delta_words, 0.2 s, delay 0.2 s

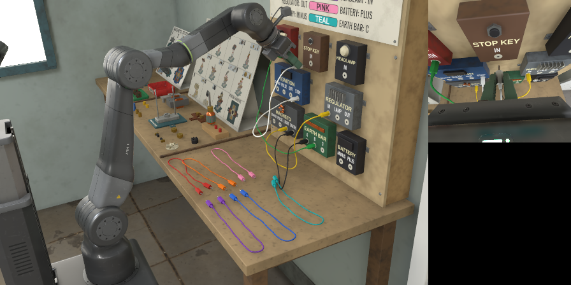R 229 367 1338, 64 71 29, 42 0 -91, 13. Base. Camera 1541, -3 42 91, 100 6 0

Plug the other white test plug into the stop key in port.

R right 0 tipaway 0 close 13
